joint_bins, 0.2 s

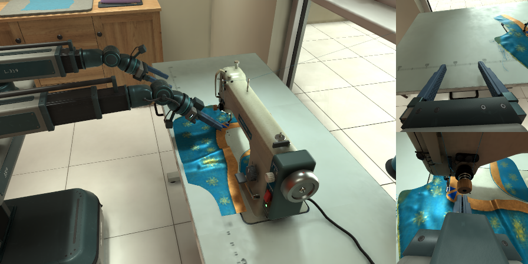R joints -4 111 62 -9 -40 11, 805 -140 788, 77 -4 -64, -6 -100 0, 1. L joints 0 25 2 1 -33 -1, 677 170 810, 84 0 -55, 0 -100 0, 80. Torso joints 452. Camera 549 -919 1407, 18 76 -62, 97 -23 0

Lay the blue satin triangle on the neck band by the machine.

129 129 129 132 124 123 0 128 128 128 128 128 128 255 128
